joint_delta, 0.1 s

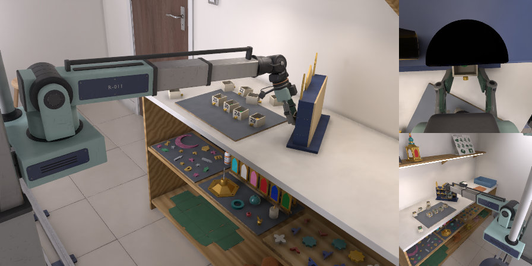R joints 6 85 185 187 -21 -71 59, 921 -174 84, 21 -36 -91, -87 -49 0, 53. Torso joints 692. Base. Camera -218 -1088 801, 52 70 -49, 81 -59 1

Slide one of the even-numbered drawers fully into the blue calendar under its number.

R491501495495498496509500 B500500500
